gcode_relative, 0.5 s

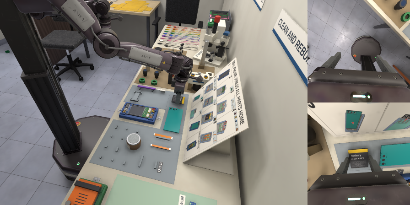R 561 -285 21, 0 0 -100, -53 -85 0, 57. L 269 149 163, 0 0 -100, 0 -100 0, 110. Base. Camera 200 -932 652, 24 70 -68, 95 -31 2

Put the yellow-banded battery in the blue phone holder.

T1 G91 G1 X-71.8 Y-9.0 Z24.7 A0.0 B0.0 C0.0 S55.4
T2 G91 G1 X-0.4 Y-0.1 Z0.1
